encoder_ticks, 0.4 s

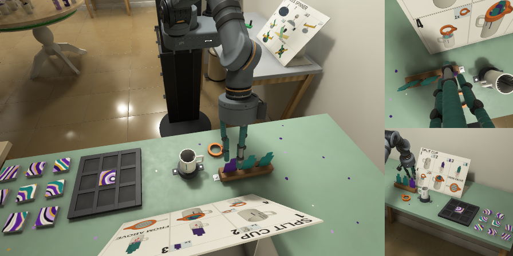R joints 18 -31 49 80 -17 35 -20, 751 49 934, 37 1 -93, 47 -87 18, 37. Torso joints 787. Camera 1018 -137 1427, -63 12 -76, 19 98 0
2254,1701,2602,2960,1854,2444,1816,37,787

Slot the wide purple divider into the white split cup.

2257,1697,2620,2971,1853,2408,1838,37,787
